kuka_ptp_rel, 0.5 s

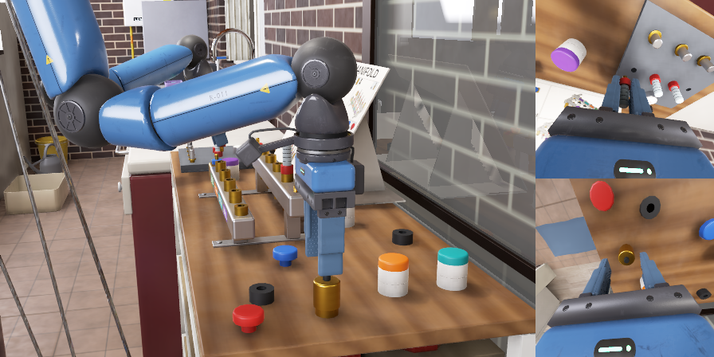R joints 30 10 96 0 -107 -30, 439 -425 979, 0 0 -100, 1 100 0, 52. L joints 31 -7 114 5 -93 -20, 403 385 976, 26 5 -96, -17 99 0, 20. Torso joints 834. Base. Camera 245 -1114 1261, 17 95 -25, 98 -19 -2

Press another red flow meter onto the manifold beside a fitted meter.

R: PTP_REL {A1 -0.09, A2 -0.01, A3 0.04, A4 -0.03, A5 -0.02, A6 0.08}
L: PTP_REL {A1 -19.05, A2 -2.11, A3 8.96, A4 -4.30, A5 -6.13, A6 16.06}
L: GRIP(0.3)
